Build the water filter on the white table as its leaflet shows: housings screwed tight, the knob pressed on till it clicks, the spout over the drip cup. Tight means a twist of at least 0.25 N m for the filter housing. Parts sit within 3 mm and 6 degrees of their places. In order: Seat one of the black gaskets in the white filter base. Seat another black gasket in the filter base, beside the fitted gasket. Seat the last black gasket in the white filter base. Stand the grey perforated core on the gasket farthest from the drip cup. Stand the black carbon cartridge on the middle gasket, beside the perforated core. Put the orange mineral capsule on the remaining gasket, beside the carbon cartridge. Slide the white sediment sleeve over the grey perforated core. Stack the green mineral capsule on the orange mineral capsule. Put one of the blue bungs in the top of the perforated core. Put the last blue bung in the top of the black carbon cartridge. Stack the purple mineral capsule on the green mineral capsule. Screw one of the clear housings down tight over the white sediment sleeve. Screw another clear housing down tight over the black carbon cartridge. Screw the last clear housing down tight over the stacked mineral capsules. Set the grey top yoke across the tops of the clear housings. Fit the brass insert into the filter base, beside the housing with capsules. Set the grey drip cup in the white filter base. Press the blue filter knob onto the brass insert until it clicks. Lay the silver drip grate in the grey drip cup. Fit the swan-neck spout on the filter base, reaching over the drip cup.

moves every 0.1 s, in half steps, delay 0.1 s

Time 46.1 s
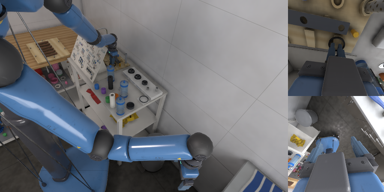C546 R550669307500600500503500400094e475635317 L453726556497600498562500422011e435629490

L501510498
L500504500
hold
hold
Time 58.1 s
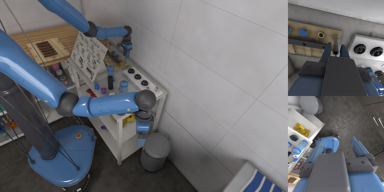C546 R511669349500600500503500400094e436635359 L482710564500600500562500422026e424630513

hold
hold
hold
L498486499
L500472497
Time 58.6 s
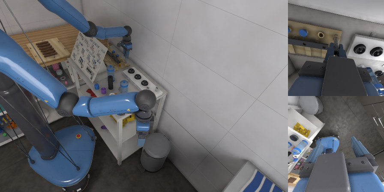C546 R511669349500600500503500400094e436635359 L482709564500600500562500422017e424630513

L502462494
L507460485500504500500
L518464461501512498500
L530472437501518498500
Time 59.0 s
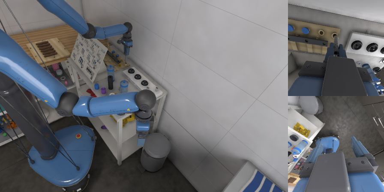C546 R511669350500600500503500400094e436635359 L484701561500600500561500420017e423632511

L537478419501524498500
L540482412501528498500
L538488420501522498500
L531494435500514500500
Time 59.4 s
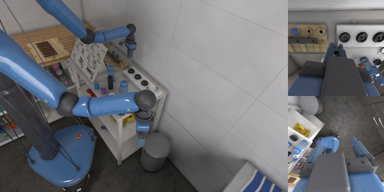C546 R511669349500600500503500400094e436635359 L492696543502600502545501411017e422636502

L521502458498508499500
L510508478
L502508491
L500502497500500500500
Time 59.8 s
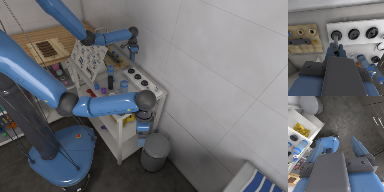C546 R511669349500600500503500400094e436635359 L496697535502600502540501408017e424637497

hold
hold
L500500500
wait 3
L498502499
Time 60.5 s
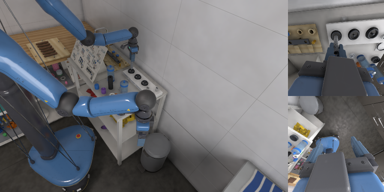C546 R511669349500600500503500400094e436635359 L496697535502600502540501408017e424637497

L498506499
L497508497
L498508499
L498510499
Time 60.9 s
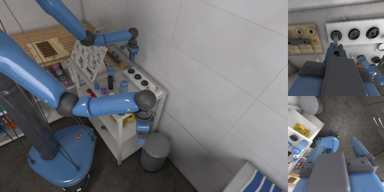C546 R511669349500600500503500400094e436635359 L496699535502600502540501408017e423637497

L500510500
L499508502
L499508502
L500508500
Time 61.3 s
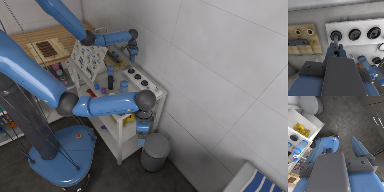C546 R511669349500600500503500400094e436635359 L495701535502600501540500408017e424637497

L500508500
L500508500
L500508500
L500508500
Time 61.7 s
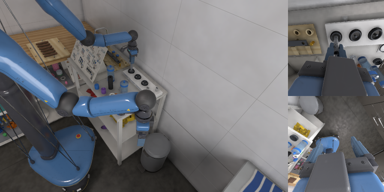C546 R511669349500600500503500400094e436635359 L495703535502600502540501408017e424637497

L500508500500500500510
hold
L499502502
hold
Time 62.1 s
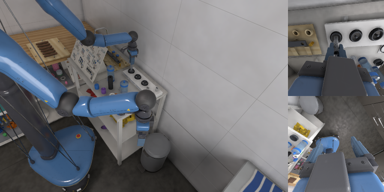C546 R511669349500600500503500400094e436635359 L496705535502600501540501408017e424637497

hold
L500500500
hold
hold
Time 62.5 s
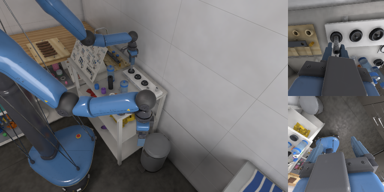C546 R511669349500600500503500400094e436635359 L496705535502600501540501408027e424637497

hold
hold
L498484499
L498468499
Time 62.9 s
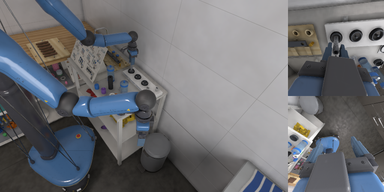C546 R511669349500600500503500400094e436635359 L495704535502600501540501408027e424637497

L497458497
L492456491500502500524
L477468471500504500500
L460484447499506502500
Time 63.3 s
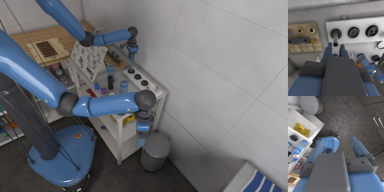C546 R511669349500600500503500400094e436635359 L494695533503600502539501408027e422638496

L442498425499512502500
L430504411499516502500
L424508406499518502500
L424508406499520502500
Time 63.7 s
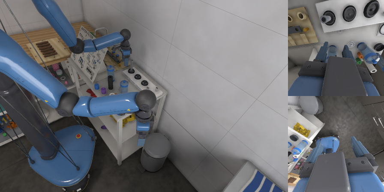C546 R511669349500600500503500400094e436635359 L481695516502600501530500405051e409646487

L426510407497518503500
L429514410497516503500
L437516419499512502500
L449516433499508502500
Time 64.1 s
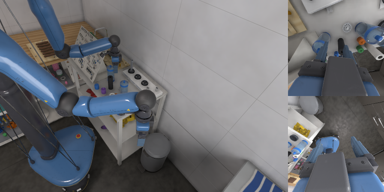C546 R511669349500600500503500400094e436635359 L465697496501600500517500402051e390651477

L465516457
L480516477
L492510491
hold
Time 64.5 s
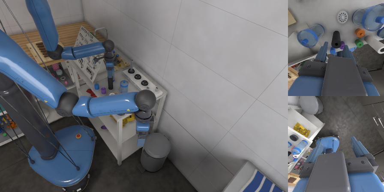C546 R511669349500600500503500400094e436635359 L458700487500600500515500401051e380652474

hold
hold
hold
L501512498
L501526498
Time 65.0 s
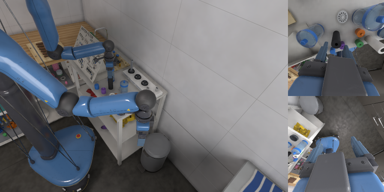C546 R511669349500600500503500400094e436635359 L458701487500600500515500401051e380652474

L501538498
L500546500
L500538500
L500522500500500500473
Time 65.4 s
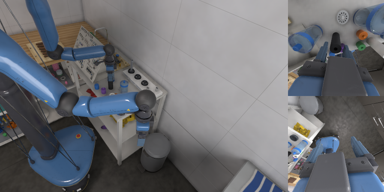C546 R511669349500600500503500400094e436635359 L458709487500600500515500401051e380652474

L500510500
hold
hold
hold
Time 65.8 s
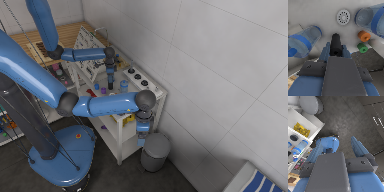C546 R511669349500600500503500400094e436635359 L458712487500600500515500401037e380652474

L500500500
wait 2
L502488501
L509476505
L531470519500498500500
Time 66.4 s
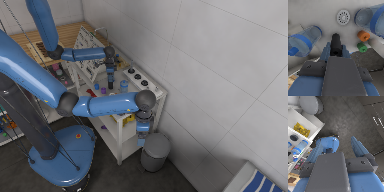C546 R511669349500600500503500400094e436635359 L459710487500600500515500401036e380652474

L555468534500496500500
L581468547500494500500
L595470554500492500500
L602472559500490500500
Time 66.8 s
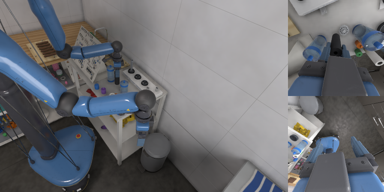C546 R511669349500600500503500400094e436635359 L473704495500600499519500402036e393651477

L600474560501490498500
L599474559501490498500
L596474556501492498500
L585480550501496498500
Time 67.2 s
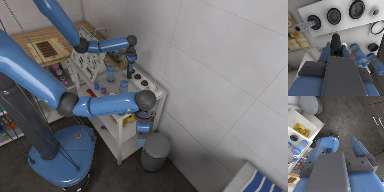C546 R511669349500600500503500400094e436635359 L496698509499600499526500404036e416644485

L570490541501498498500
L547498528
L526504516
L511504506
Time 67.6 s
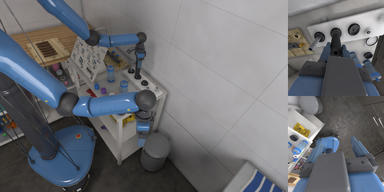C546 R511669349500600500503500400094e436635359 L509697517500600500528500404036e433633492

hold
hold
hold
hold
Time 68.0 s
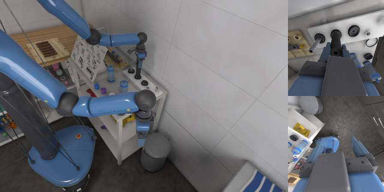C546 R511669349500600500503500400094e436635359 L510697517500600500528500404036e434632492

hold
hold
L500502500
L499506502
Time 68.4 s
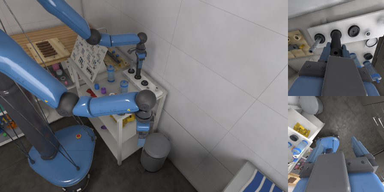C546 R511669349500600500503500400094e436635359 L510697517500600500528500404036e434632492

L499508502
L500508500
L500508500
L500508500
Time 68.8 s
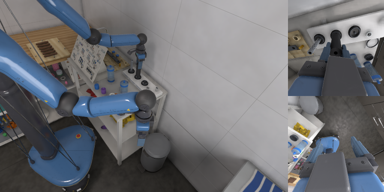C546 R511669349500600500503500400094e436635359 L510699517500600500528500404036e435631492

L498508499
L498508499
L498508499
L500508500
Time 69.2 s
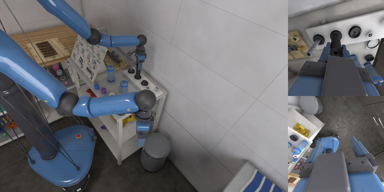C546 R511669349500600500503500400094e436635359 L510702517500600500528500404036e435631492

L500508500
L500508500
L500508500
L500506500500500500510
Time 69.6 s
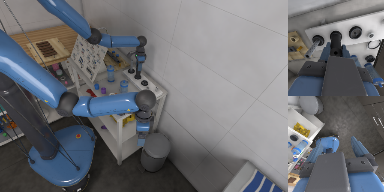C546 R511669349500600500503500400094e436635359 L510704517500600500528500404036e435631493

L500504500
hold
hold
hold
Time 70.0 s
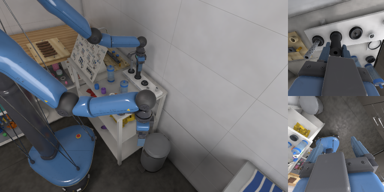C546 R511669349500600500503500400094e436635359 L510705517500600500528500404046e436630493

hold
L497500500
hold
hold
L500500500
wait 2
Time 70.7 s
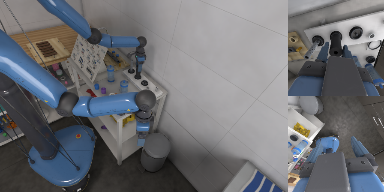C546 R511669349500600500503500400094e436635359 L510705517500600500528500404046e436630493

L500484500
L498468499
L496458499
L490458497500500500505
